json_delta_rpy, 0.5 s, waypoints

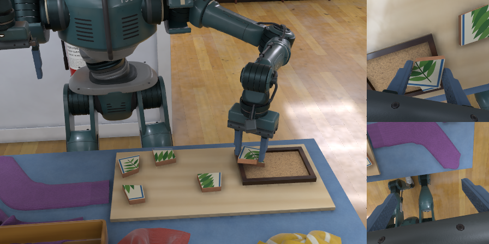R 366 -226 270, 0 0 -100, 0 -100 0, 110. L 508 319 76, 0 0 -100, -59 -81 0, 50. Base. Camera 1341 16 738, -83 14 -55, 17 99 -1

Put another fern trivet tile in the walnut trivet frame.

{"right": {"position": {"x": -0.2, "y": 0.2, "z": 0.0}}, "left": {"position": {"x": -23.8, "y": 90.4, "z": -1.7}, "rotation": {"roll": 0.2, "pitch": 0.1, "yaw": -50.3}, "grip": 0.36}}
